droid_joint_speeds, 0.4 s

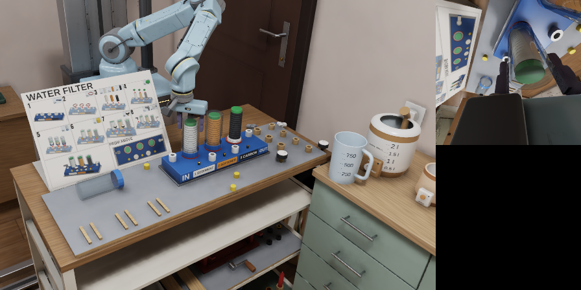R joints -44 59 -71 109 43 76 152, 543 -2 959, 0 0 -100, 74 68 0, 57. Torso joints 567. Base. Camera 1548 -616 1584, -69 52 -51, 58 81 5

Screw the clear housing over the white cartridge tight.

[0.06, -0.07, 0.10, -0.03, -0.05, -0.10, -0.35, 0.29, -0.001, 0.000, 0.000, 0.000]
